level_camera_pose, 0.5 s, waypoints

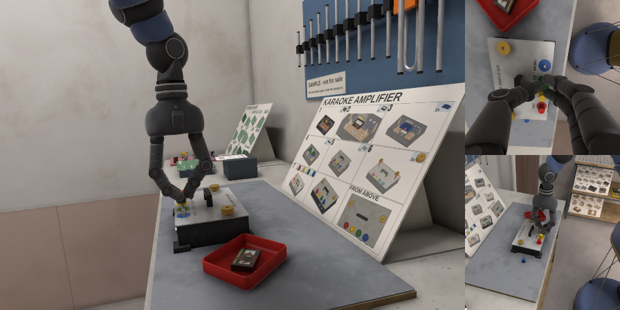R -112 150 557, 0 100 0, -98 0 -21, 0, tips 0 -12 176, 15 8 177, -15 12 178. Base. Camera 252, -1 16 99, 100 7 0
R472538389500600500402500479000t500500500i500500500m500500500 B500500500

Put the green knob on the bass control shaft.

R473539390t500512495i500493497m500487494
